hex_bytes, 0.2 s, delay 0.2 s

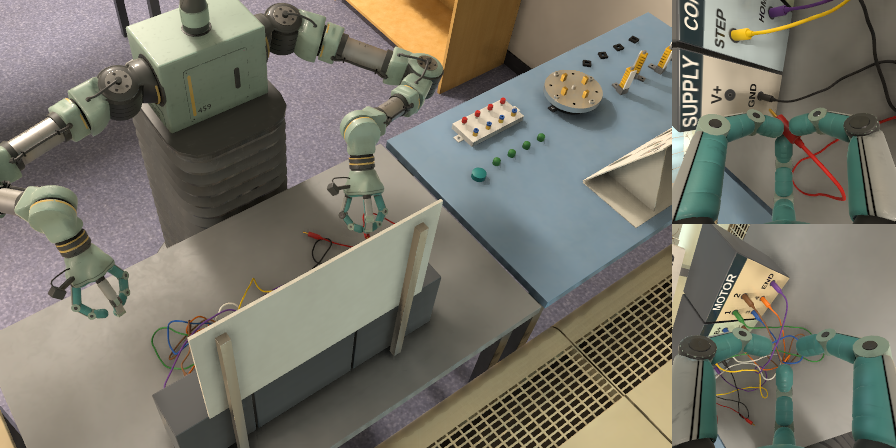R -389 1228 716, 38 83 -41, -57 56 60, 27, tips 0 -21 132, 18 11 133, -18 11 132. L 118 1331 1002, 10 74 -67, -91 33 23, 9, tips 0 14 132, 9 -4 132, -12 -7 132. Base. Camera 2317, 3 79 61, 100 -3 0

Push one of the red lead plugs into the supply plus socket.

800800800800800800CF780080080080080080080080080086A7A08B891E77A6ACFFF800800800800800800800800800800800800
